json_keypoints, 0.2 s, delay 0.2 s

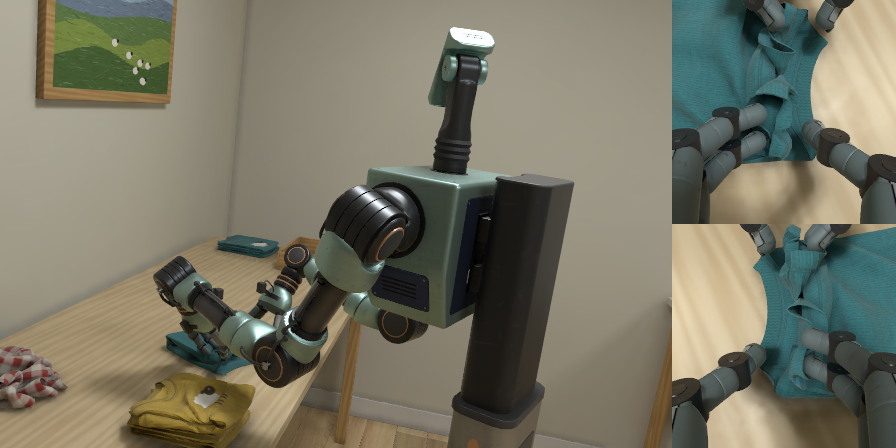R 512 -48 47, 4 61 -79, 100 -7 -1, 26, tips 0 -22 146, 12 21 147, -12 21 147. L 529 57 49, -4 -56 -83, -100 7 0, 26, tips 0 22 145, 12 -21 146, -12 -21 147. Base. Camera -413 1064 646, 54 -82 -19, -82 -56 12
{"right": {"points": [507.9, -121.7, 141.2, 489.4, -46.5, 46.7, 535.3, -49.6, 46.4], "thumb": [0.0, -22.2, 145.8], "index": [11.5, 20.9, 146.6], "middle": [-11.5, 21.0, 146.8]}, "left": {"points": [533.7, 124.4, 148.5, 506.7, 58.7, 49.1, 552.1, 55.6, 49.2], "thumb": [0.0, 21.9, 145.4], "index": [11.5, -20.6, 146.4], "middle": [-11.5, -20.8, 146.6]}, "base": [0.0, 0.0, 0.000]}

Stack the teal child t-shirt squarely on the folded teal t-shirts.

{"right": {"points": [497.1, -127.8, 145.7, 477.3, -47.4, 55.3, 526.9, -50.9, 55.0], "thumb": [0.0, -24.2, 145.8], "index": [11.5, 22.9, 146.6], "middle": [-11.5, 23.0, 146.8]}, "left": {"points": [514.7, 130.1, 154.3, 484.9, 61.3, 57.3, 534.6, 57.8, 57.3], "thumb": [0.0, 23.5, 145.4], "index": [11.5, -22.2, 146.4], "middle": [-11.5, -22.4, 146.7]}}
